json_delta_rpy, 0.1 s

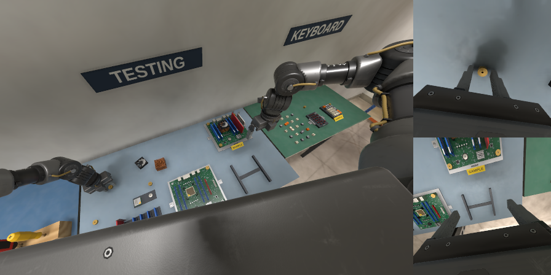R 442 -338 268, 1 0 -100, 22 -98 1, 108. L 414 479 17, 0 0 -100, 46 -89 0, 38. Base. Camera 119 -14 814, 53 -11 -84, -20 -98 0

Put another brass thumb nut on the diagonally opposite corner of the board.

{"left": {"position": {"x": 0.0, "y": -0.4, "z": -0.2}, "grip": 0.00}}
